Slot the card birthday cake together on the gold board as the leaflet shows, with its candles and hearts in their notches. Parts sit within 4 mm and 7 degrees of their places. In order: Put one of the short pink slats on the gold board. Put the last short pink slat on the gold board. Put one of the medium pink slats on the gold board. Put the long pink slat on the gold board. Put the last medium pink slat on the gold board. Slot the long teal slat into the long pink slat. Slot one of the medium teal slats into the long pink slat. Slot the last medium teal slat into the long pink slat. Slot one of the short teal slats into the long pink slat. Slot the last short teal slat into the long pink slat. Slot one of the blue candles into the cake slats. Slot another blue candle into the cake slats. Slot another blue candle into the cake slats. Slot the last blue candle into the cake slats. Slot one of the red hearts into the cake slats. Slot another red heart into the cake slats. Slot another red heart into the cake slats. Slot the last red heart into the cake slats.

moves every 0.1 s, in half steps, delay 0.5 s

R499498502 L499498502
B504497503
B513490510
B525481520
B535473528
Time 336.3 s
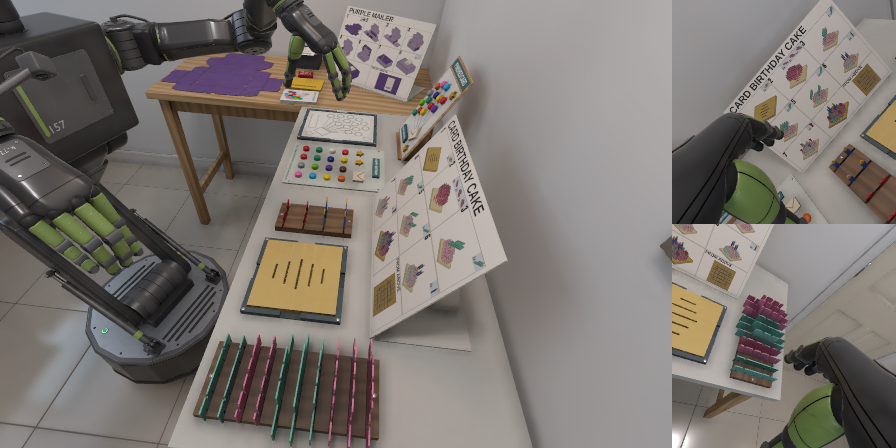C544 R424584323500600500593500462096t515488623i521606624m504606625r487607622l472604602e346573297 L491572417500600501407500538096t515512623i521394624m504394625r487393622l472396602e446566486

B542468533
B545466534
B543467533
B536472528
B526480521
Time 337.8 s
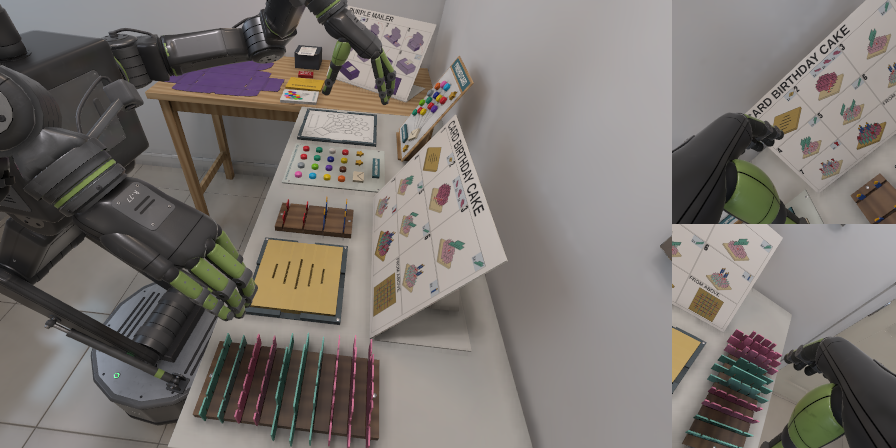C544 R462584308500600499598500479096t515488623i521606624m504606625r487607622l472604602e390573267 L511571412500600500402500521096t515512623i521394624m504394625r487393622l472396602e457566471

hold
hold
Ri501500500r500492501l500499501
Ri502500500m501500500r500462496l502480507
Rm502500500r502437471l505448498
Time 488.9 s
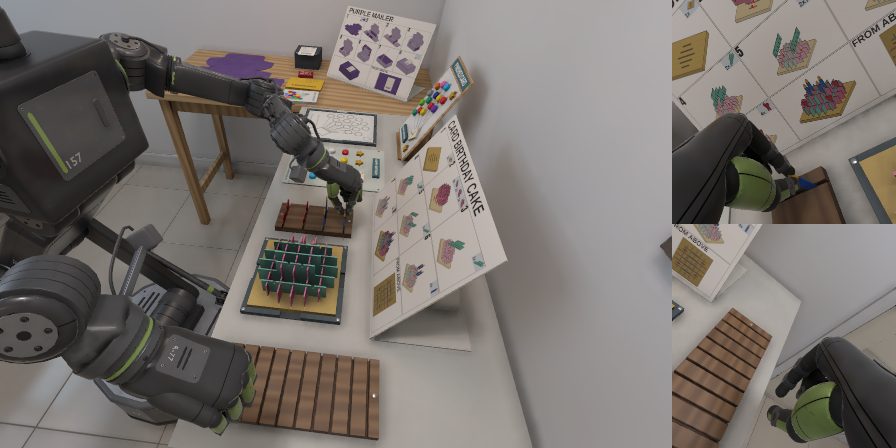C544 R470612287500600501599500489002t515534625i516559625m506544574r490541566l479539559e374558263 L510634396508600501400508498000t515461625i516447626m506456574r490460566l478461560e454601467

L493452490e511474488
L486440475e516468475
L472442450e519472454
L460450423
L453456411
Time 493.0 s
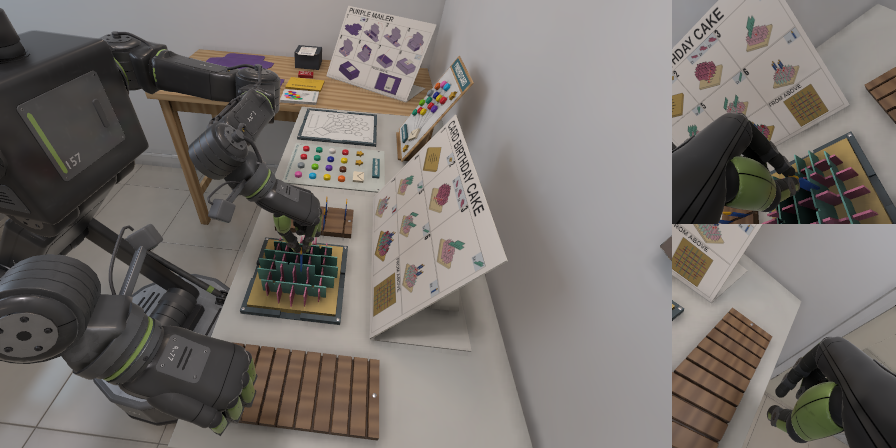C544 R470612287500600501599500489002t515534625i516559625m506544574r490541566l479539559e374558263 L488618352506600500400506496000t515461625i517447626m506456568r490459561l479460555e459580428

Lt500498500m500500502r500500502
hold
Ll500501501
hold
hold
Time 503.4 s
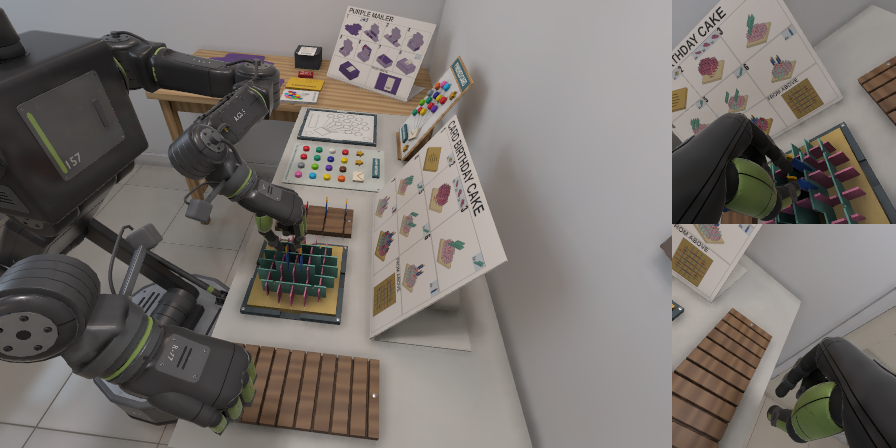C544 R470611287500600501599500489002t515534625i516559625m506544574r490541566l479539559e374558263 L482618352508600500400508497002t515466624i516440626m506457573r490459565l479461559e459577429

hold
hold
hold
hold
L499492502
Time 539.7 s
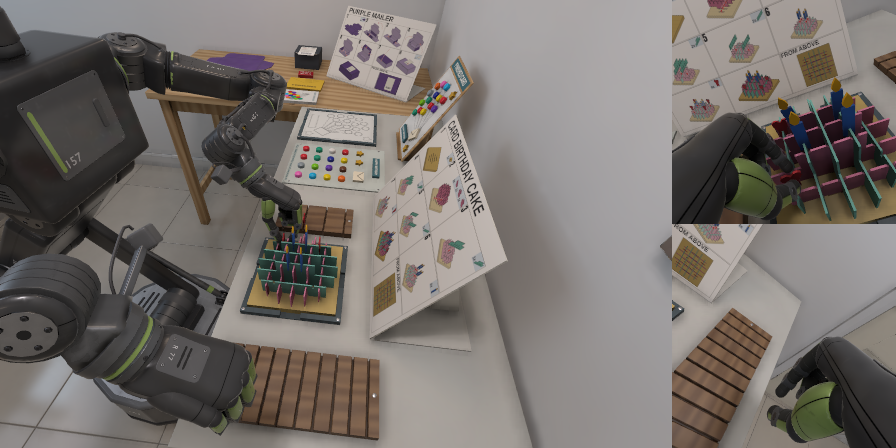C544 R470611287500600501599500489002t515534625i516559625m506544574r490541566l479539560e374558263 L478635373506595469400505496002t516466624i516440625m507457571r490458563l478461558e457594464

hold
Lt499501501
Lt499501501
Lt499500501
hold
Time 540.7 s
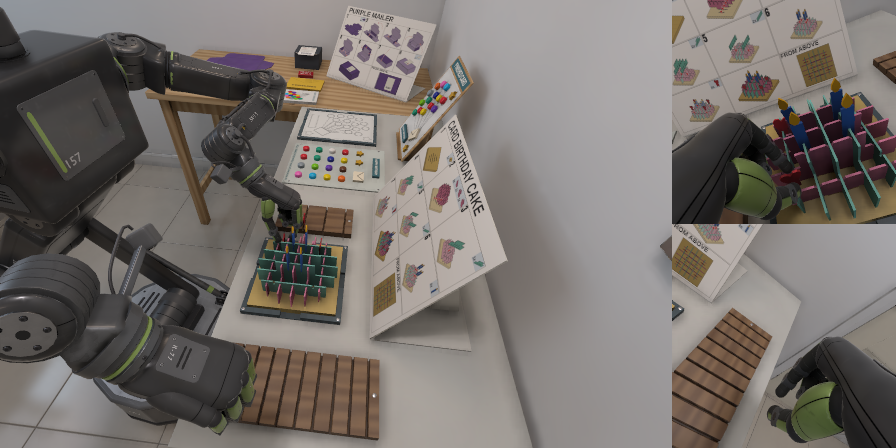C544 R470611287500600501599500489002t515534625i516559625m506544574r490541566l479539559e374558263 L477634373506595469400505496004t515467625i516440626m507456574r490460566l479461560e457594464

L497498500504502495500
L496496502504502495500
L497496500502502497500
L497498500t500499501
hold
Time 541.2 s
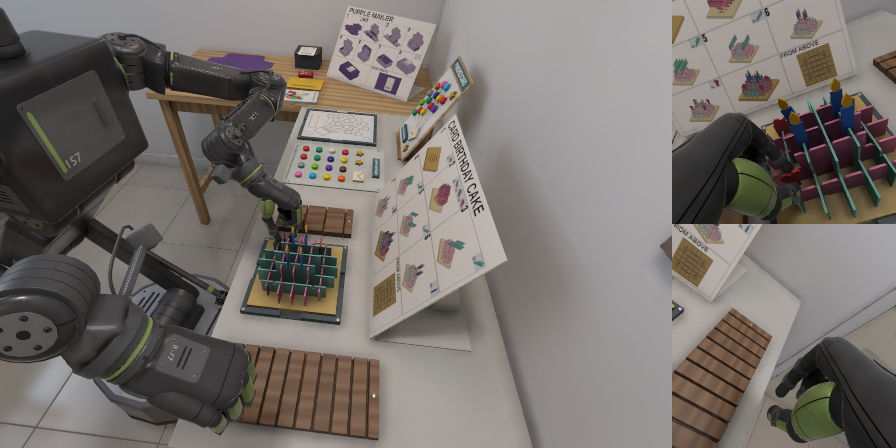C544 R470611287500600501599500489002t515534625i516559625m506544574r490541566l479539559e374558263 L477634373506595469400505496004t515467625i516440626m507456574r490460566l479461560e457594463

Lt500499500
L499498502t500494500i501506500
hold
Lt500495500i501507500
Lt500495499i501505499
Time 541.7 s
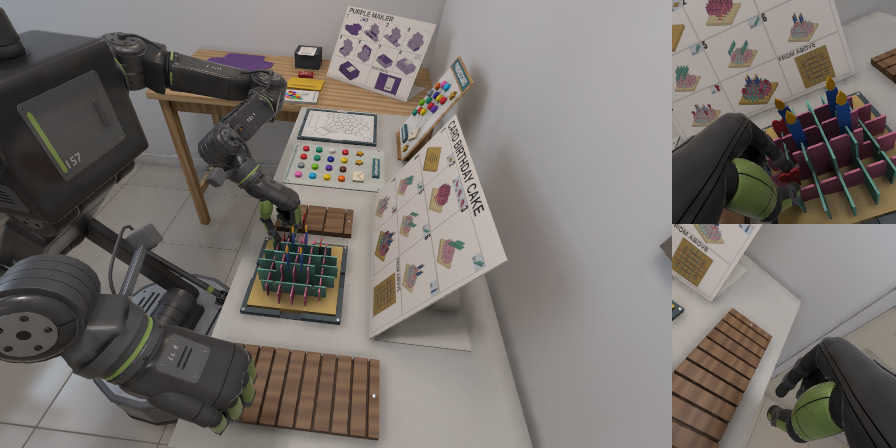C544 R470611287500600501599500489002t515534625i516559625m506544574r490541566l479539559e374558263 L477634373508596472400508498003t515466624i516440626m507456574r490460566l479461560e457594462

Lt500495498i501506498m500500499r500500499l500500499
Lm500500497r500500498l500500498
Lt501494498i501506498r500500497l501500497
Lm500500497r500500497
Lt501495499m500500497r500499498l501499498
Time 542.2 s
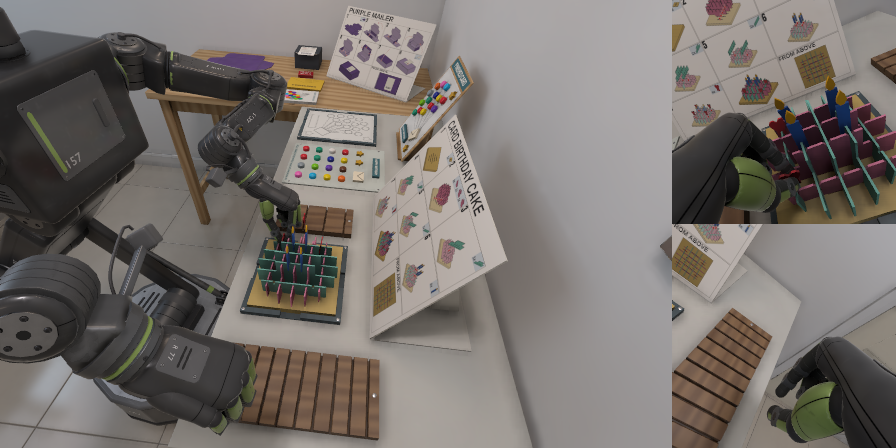C544 R470611287500600501599500489002t515534625i516559625m506544574r490541566l479539559e374558263 L477634373508596472400508498000t515461625i516445626m507456574r490460566l479461560e457594462

Lr500499498l500499498
hold
hold
hold
hold
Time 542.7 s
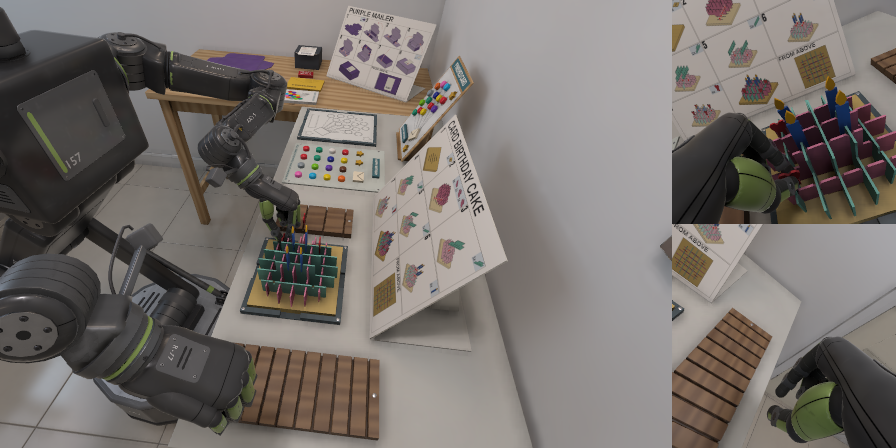C544 R470611287500600501599500489002t515534625i516559625m506544574r490541566l479539559e374558263 L477634373508596472400508498000t515460624i517447626m507456570r490460562l479461557e457594462

hold
hold
hold
hold
hold
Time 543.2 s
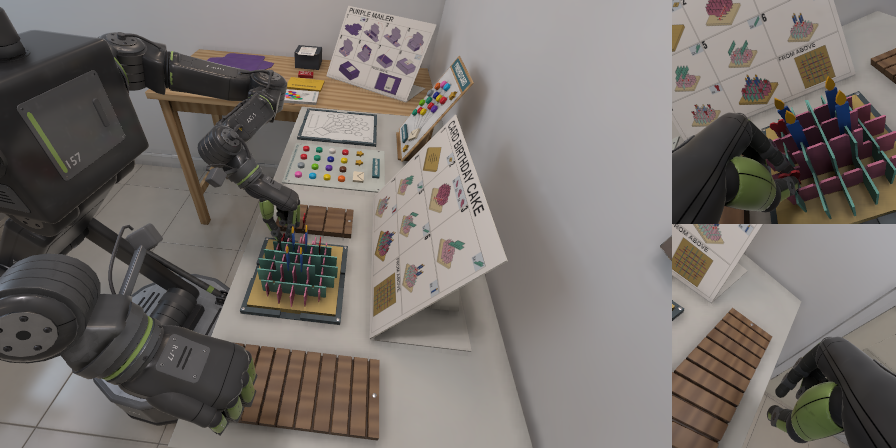C544 R470611287500600501599500489002t515534625i516559625m506544574r490541566l479539559e374558263 L477634373508596472400508498000t515460625i517447626m507456568r490459561l479460555e457594462

hold
hold
hold
hold
hold
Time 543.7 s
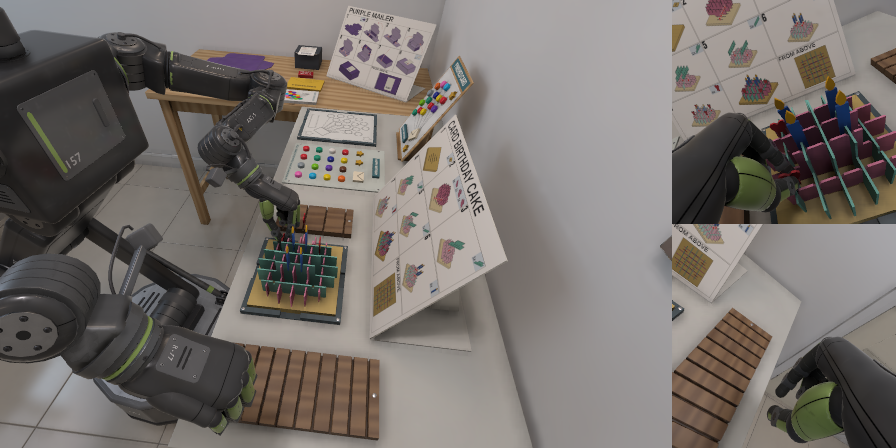C544 R470611287500600501599500489002t515534625i516559625m506544574r490541566l479539559e374558263 L477634373508596472400508498000t515460625i517447626m507456568r490459561l479460555e457594462

hold
hold
hold
L498498503499498502500
L499498504496496505500
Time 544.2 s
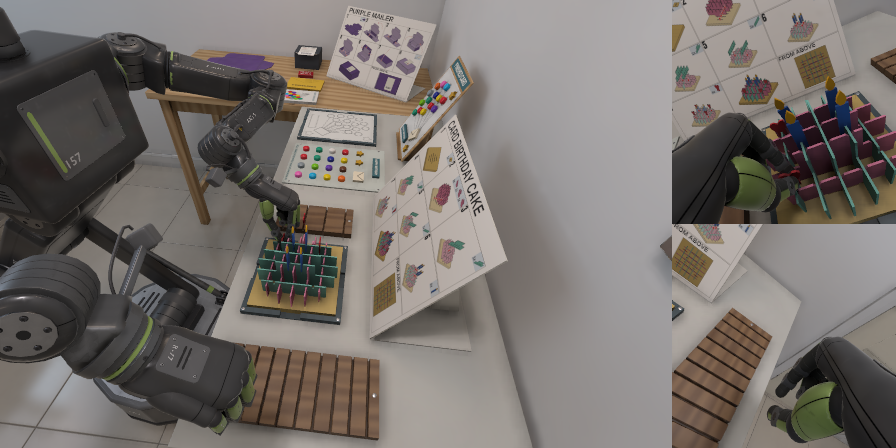C544 R470611287500600501599500489002t515534625i516559625m506544574r490541566l479539559e374558263 L477634373508596472400508498000t515460625i517447626m507456568r490459561l479460555e457594462

L500498503497494508500
L500498503498494506500
hold
hold
hold
Lt501496499i500504499
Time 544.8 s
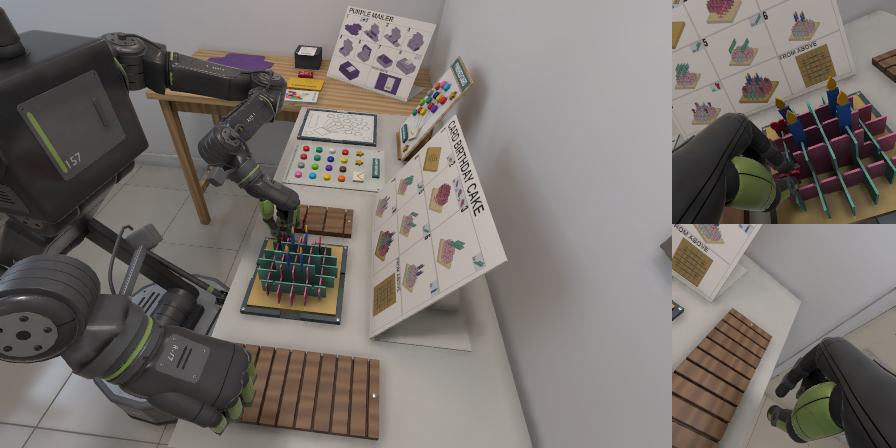C544 R470611287500600501599500489002t515534625i516559625m506544574r490541566l479539559e374558263 L477634373507595471400506497000t515460625i517447626m507456568r490459561l479460555e457594463

Lt500499500i500501500
Lt500501500i500499500
Lt500503500i500497500
Lt500505500i500495500
Lt500505499i499495499m500500503r500500502l500500502
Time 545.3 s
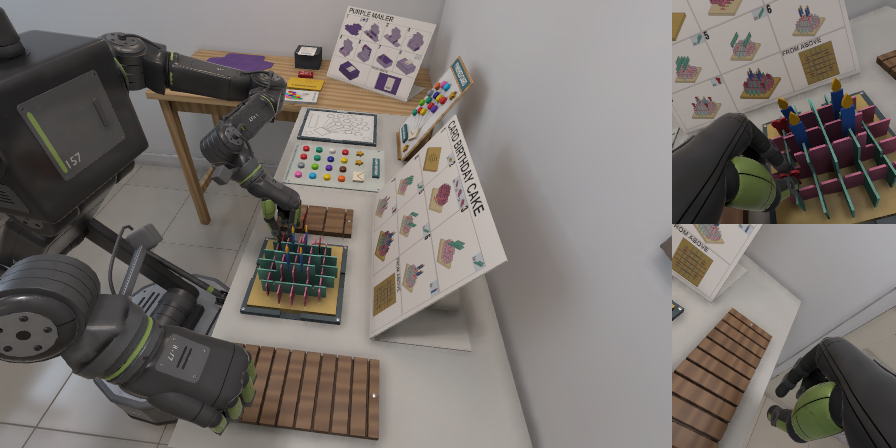C544 R470611287500600501599500489002t515534625i516559625m506544574r490541566l479539559e374558263 L477634373505595470400503494000t515460625i517447626m507456568r490459561l479460555e457594462

Lt500503500m500500504r500501503l500501502
Lm500500502r500501504l500501503
Lm500500502r500500502l500500502
Lm500500502r500500502
Ll501500501
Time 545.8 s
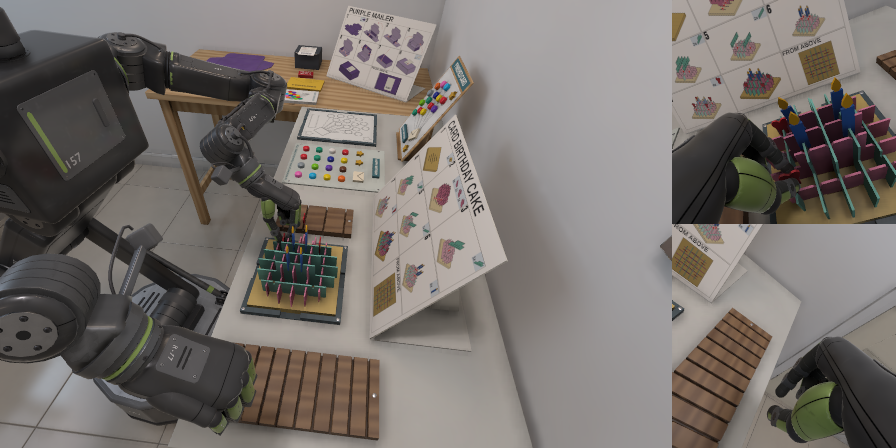C544 R470611287500600501599500489002t515534625i516559625m506544574r490541566l479539559e374558263 L477634373505595470400504494000t515462625i517444626m507456568r490459561l479460555e457594462

hold
hold
R500484517 L499492502
R503470537501500498500 L499484502
R507478565504500498500 L499472504e504482501
R510494592508502499500 L499462512e505474506
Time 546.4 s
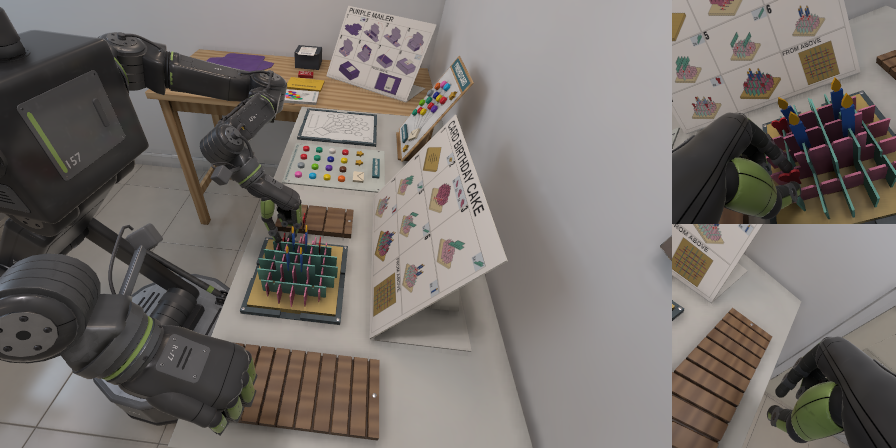C544 R470611287500600501599500489002t515534625i516559625m506544574r490541566l479539559e374558263 L477634373505595470400504494003t515466625i516440625m507456574r490460565l479461559e457594462

R512502605510502497500 L502458538502502501500
R512502608510502497500e552480523 L506462569506502502500
R512502608510502497500e558476530 L508468590509504502500
R511502610510502497500e560480534 L505474601512506501500
R510504609510502497500e563484539 L506476604512506501500
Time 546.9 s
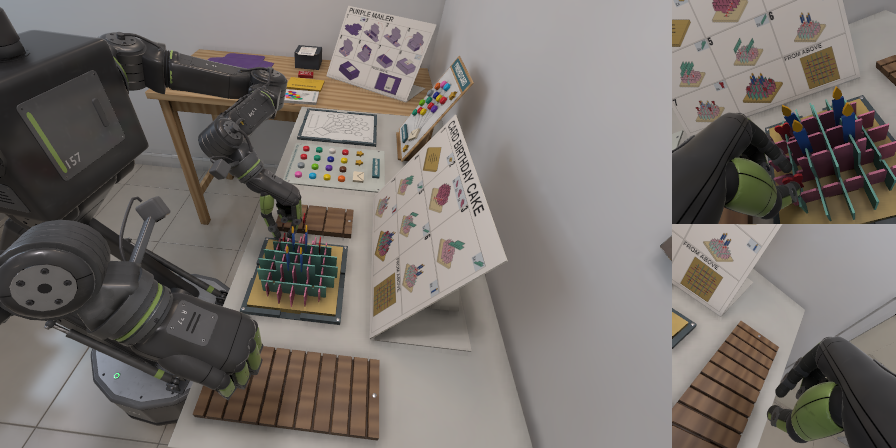C544 R471608297501600503599500489002t515534625i516559625m506544574r490541566l479539560e377556265 L477630373505595470400504494003t515466625i516440625m507456574r490460566l479461559e457592462

R511502607510502497500 L507474602512506501500
R512502605510502497500 L508474600512506501500
R511504607510502497500 L507476602512504501500
R511504607510502497500 L507476602512504501500
R510502604510502497500e559494561 L508476600512506501500
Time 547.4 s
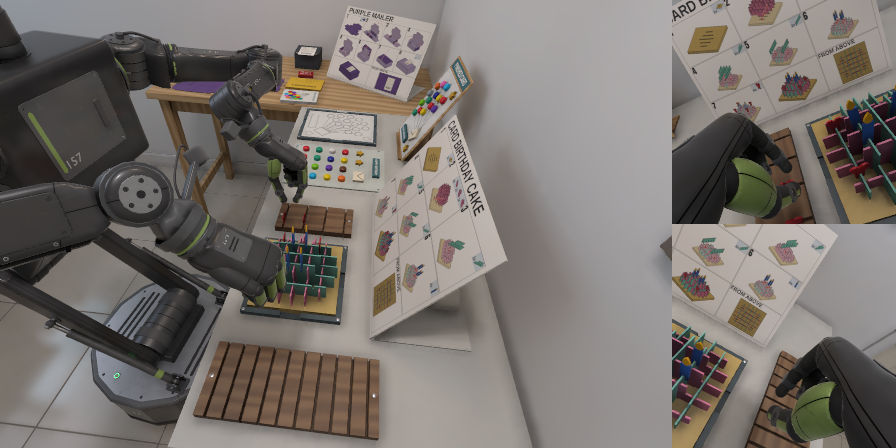C544 R475609323503599511599498487002t515534625i516559625m506544574r490541566l479539560e392550272 L479622392504597477400503497003t515466625i516440625m507456574r490460566l479461559e453585479

R510502604510502497500e558496567 L508476600512506501500
R509502606510504497500e556502569 L507474599512506501500
R509502603510504497500e553506573 L507476592510504503500
R510504602510502497500e547508574 L508480583509504502500
R509514596510502497500e543516574 L505496558507504500500
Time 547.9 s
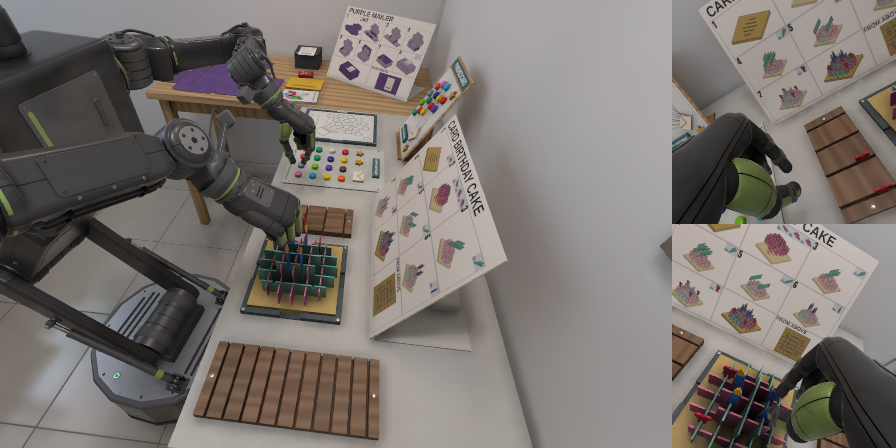C544 R479611355506598519599497484002t515534625i516559625m506544574r490541566l479539560e410548285 L482615423502599488400502503003t515466625i516440625m507456574r490460566l479461559e438579502

R507524585510502497500 L500510530
R505540561507502498500 L499510512503500500500
R503552537504502498500
R500562517
R496564505
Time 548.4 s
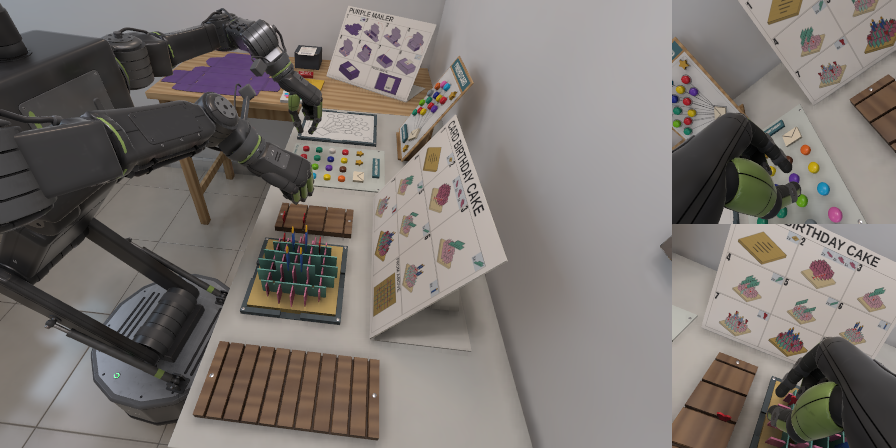C544 R483612382509596526598496481002t515534625i516559625m506544574r490541566l479539560e425548305 L484610448499600497400500508003t515466625i516440625m507456574r490460566l479461559e420575516

R496554499 L497498498
R497538498
R498518499
R498504499
hold
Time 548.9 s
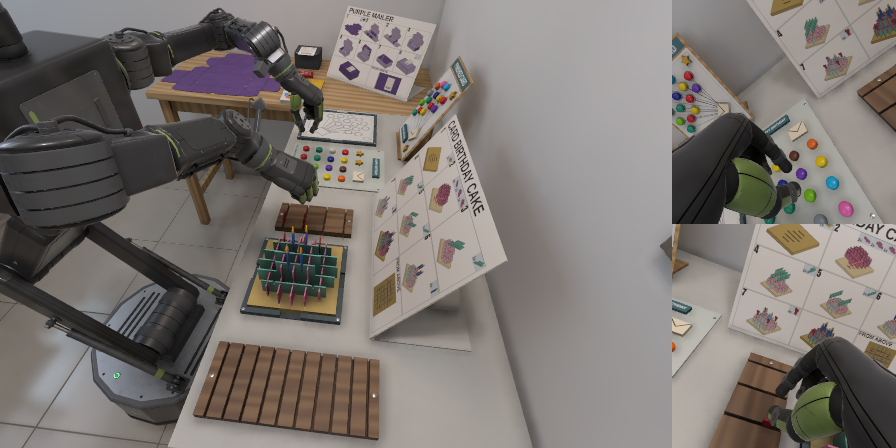C544 R485626397511595530598496480002t515534625i516559625m506544574r490541566l479539560e433557318 L484612452500600499400500508003t515466625i516440625m507456574r490460566l479461559e417575518

hold
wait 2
R496498495 L496496495
R498498493
hold
hold
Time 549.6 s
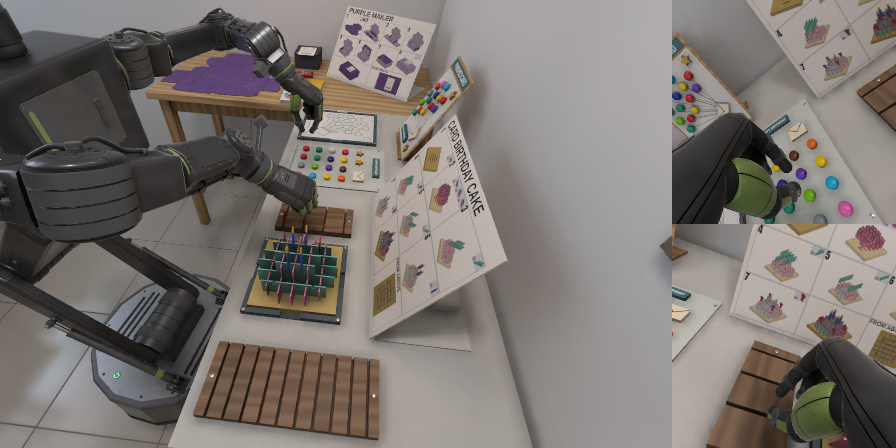C544 R485633397511595530598495480002t515534625i516559625m506544574r490541566l479539560e434563319 L484612452500600499400500508003t515466625i516440625m507456574r490460566l479461559e417575518

hold
R498506496
R499516492
R500518490
R500514490498500499500
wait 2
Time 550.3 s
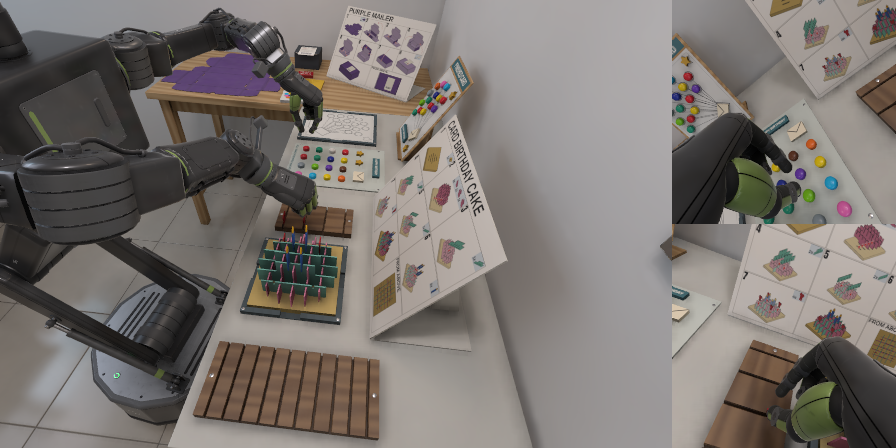C544 R485634397511595530598495480002t515534625i516559625m506544574r490541566l479539560e434563318 L484612452500600499400500508003t515466625i516440625m507456574r490460566l479461559e417575517

hold
R497510500
R497520500497500500500
R498524499
R498518499
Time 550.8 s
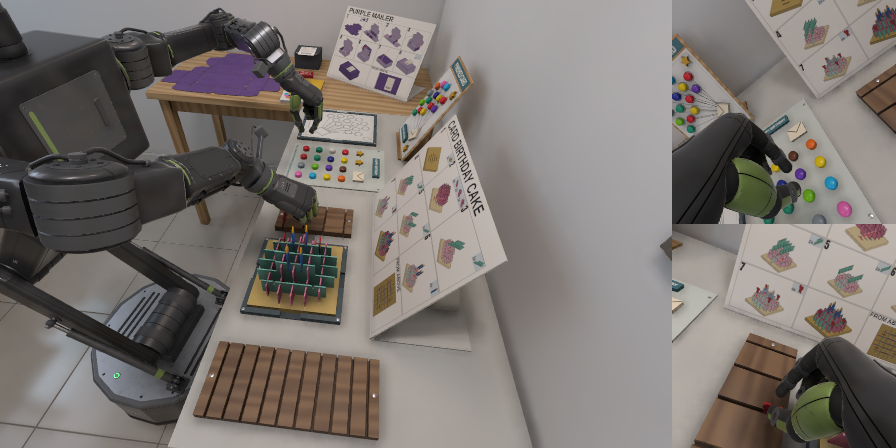C544 R485638395511595530598495480002t515534625i516559625m506544574r490541566l479539560e434566318 L484612452500600499400500508003t515466625i516440625m507456574r490460566l479461559e417575517

R497510498
hold
hold
Rt500506500i500497501
hold
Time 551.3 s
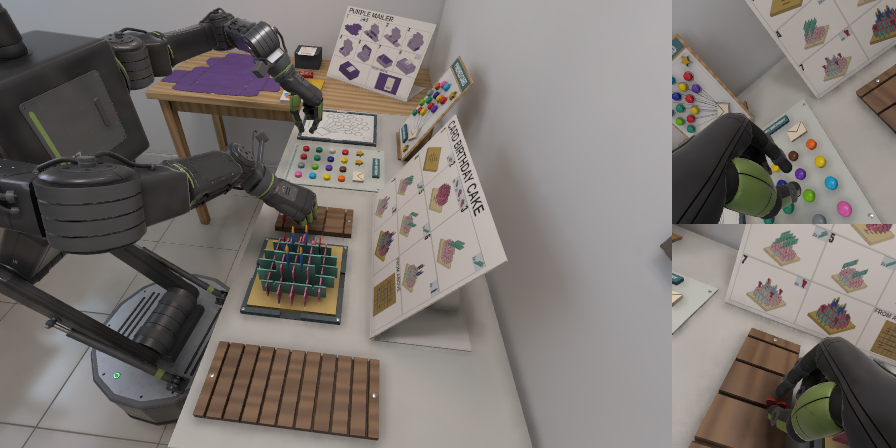C544 R485641395511595528598495480002t515534625i516559625m506544574r490541566l479539560e435568319 L484612452500600499400500508003t515466625i516440625m507456574r490460566l479461559e417575517

Rt500506500i500495500
Rt500505500i501493500
Rt501504499i501496499
Rt501505498i501495498m500500497r500500498l500500498
Rt501507498i501494498r500500497
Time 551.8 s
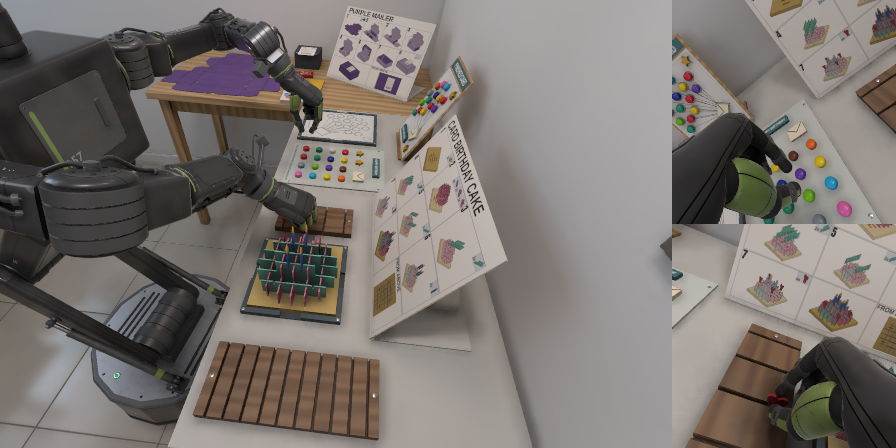C544 R485643395511595528598495480000t515537625i516558626m506544574r490541566l479539560e435569319 L484612452500600499400500508003t515466625i516440625m507456574r490460566l479461559e417575517

Rt500506498m500500497l501500497
Rm500500497r500500497
R498494499m500500497l500501498
R498482499
R498466499
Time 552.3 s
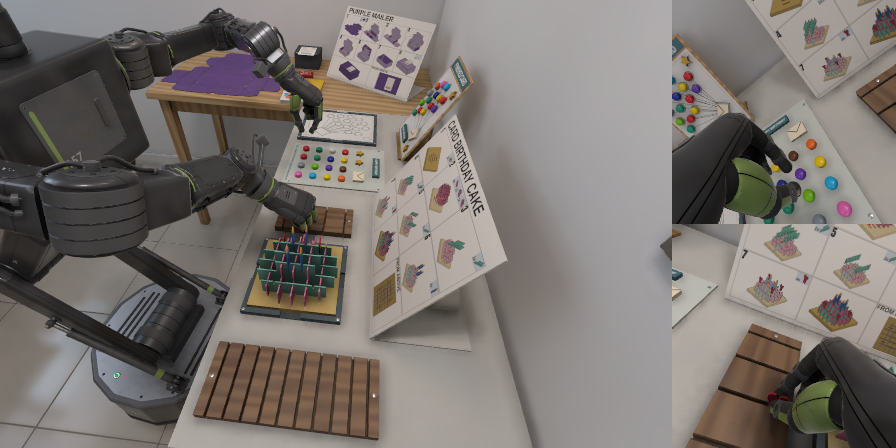C544 R485643395511595528598495480000t515540625i516554626m506544574r490541566l479539559e435569319 L484612452500600499400500508003t515466625i516440625m507456574r490460566l479461559e417575517

R498448499
R498430499
R498412499e488440496
R499402494
R502398477
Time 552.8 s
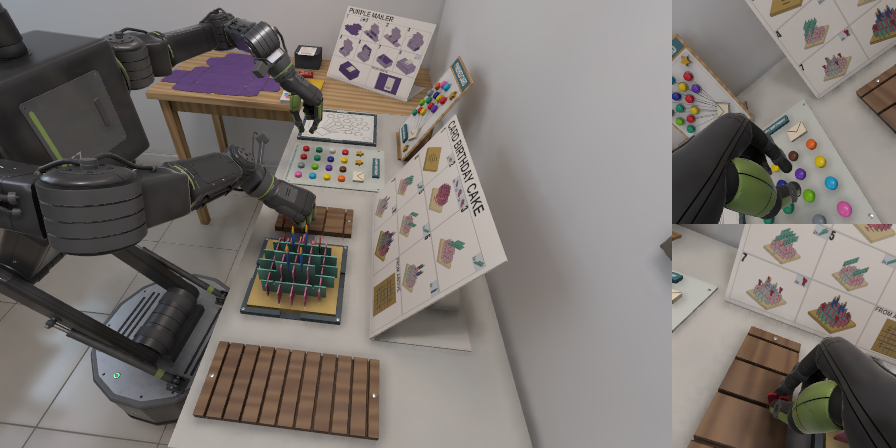C544 R485641395511595528598495480000t515541625i516554626m506544569r490541561l478540555e435568319 L484612452500600499400500508003t515466625i516440625m507456574r490460566l479461559e417575517

R504410454
R510440425
R514468403498500499500
R515486392
R516492393
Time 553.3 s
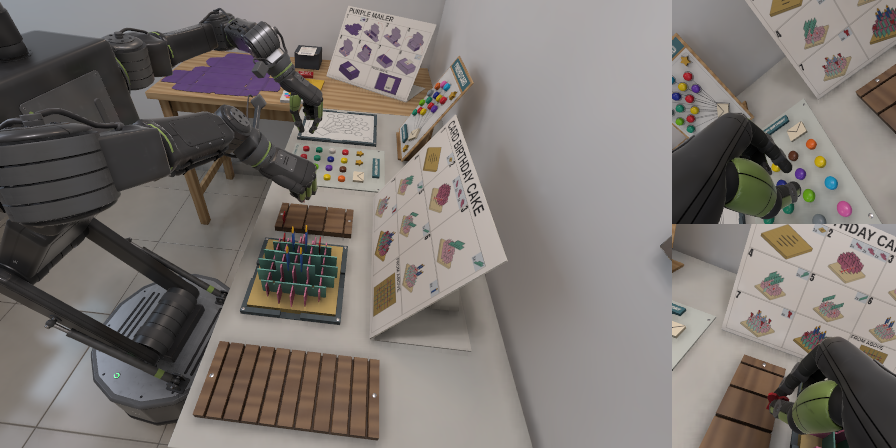C544 R485622395511595529598495480000t515541625i516554626m506544569r490541561l478540555e432555317 L484612452500600499400500508003t515466625i516440625m507456574r490460566l479461559e417575517

R515494395e457504436
R515496395
R514504396498502499500
R511518407
R508534432498500499500
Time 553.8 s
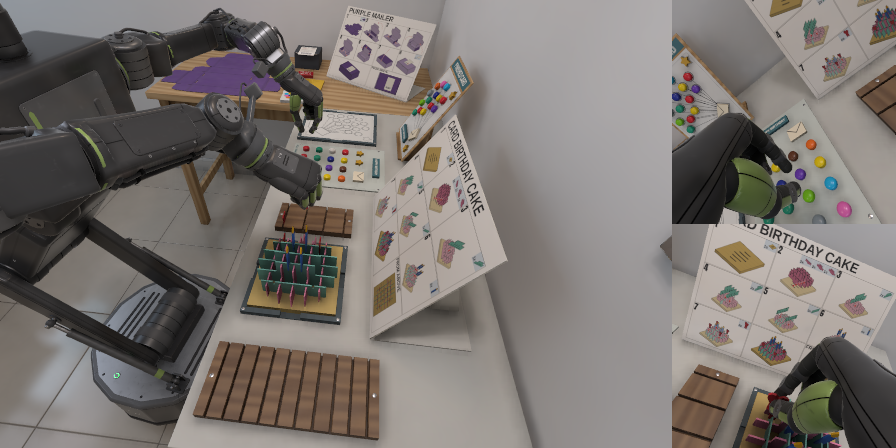C544 R489607371511595528598494480000t515541625i516554626m506544568r490541561l478540555e422548300 L484612452500600499400500508003t515466625i516440625m507456574r490460566l479461559e417575517

R505550459 L498498499
R500562480
R498564493
R498552499e509524502
R498538499e508516503
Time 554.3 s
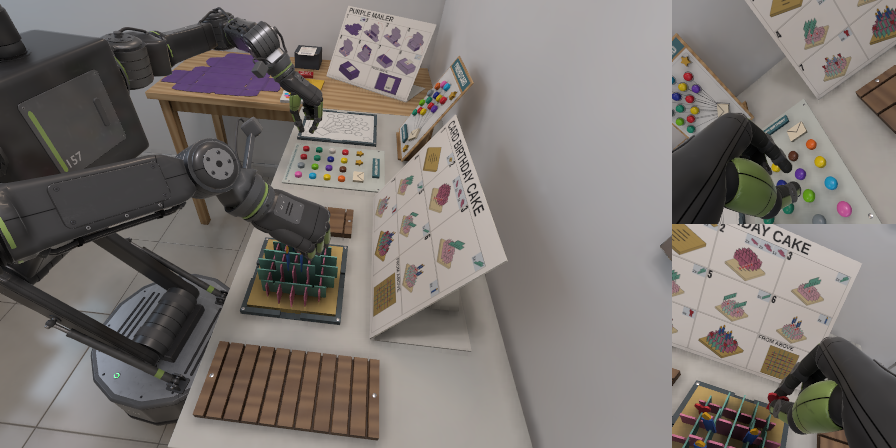C544 R493610345512595528598494479000t515541625i516554626m506544568r490541561l478540555e410552284 L484612452500600499400500508003t515466625i516440625m507456574r490460566l479461559e417575518

R498518499e506508505
hold
R497498500
hold
hold
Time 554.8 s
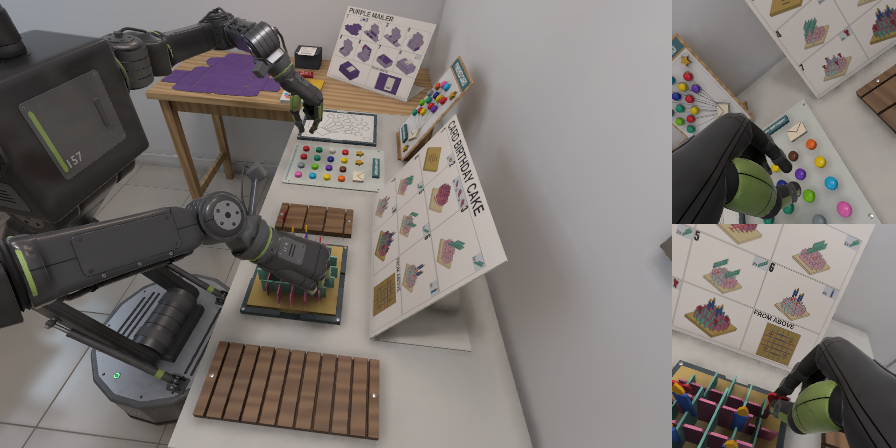C544 R493624341512595528598494480000t515541625i516554626m506544568r490541561l478540555e410560281 L484612452500600499400500508003t515466625i516440625m507456574r490460566l479461559e417575518

R496500502501500498500
R494504505502502497500
R492506504504502495500
R492506504504502495500
R493506502
R497510500
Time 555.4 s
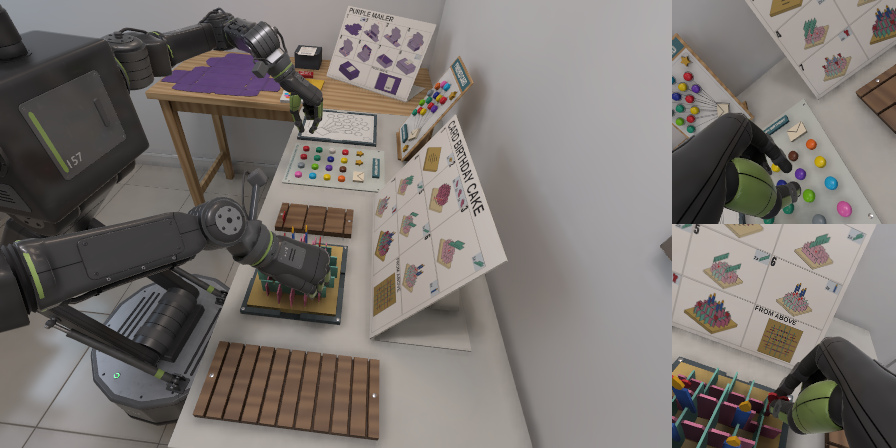C544 R493627341512595528598494479000t515541625i516554626m506544568r490541561l478540555e411561281 L484612452500600499400500508003t515466625i516440625m507456574r490460566l479461559e417575518

R498512499
R498512499
R498510499
R497510498t502506498r500501499
R497510498
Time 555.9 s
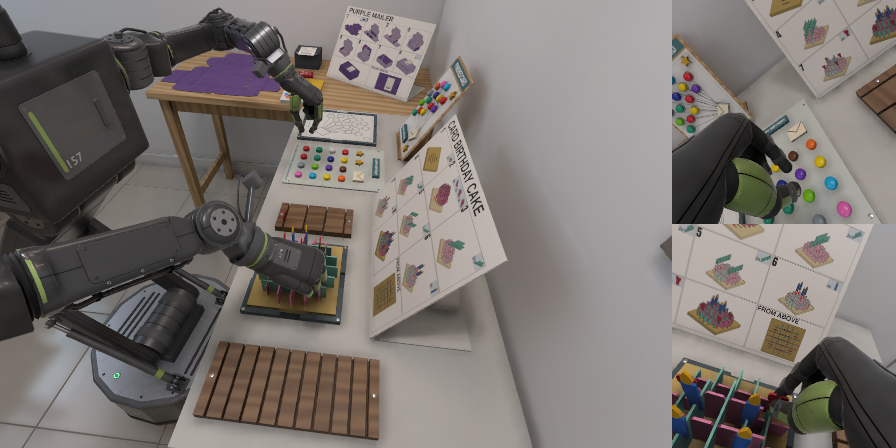C544 R492629343515594529597491478000t515541625i516554626m506544568r490541561l478540555e410564281 L484612452500600499400500508003t515466625i516440625m507456574r490460566l479461559e417575518

R498510499
R498506499
hold
hold
hold
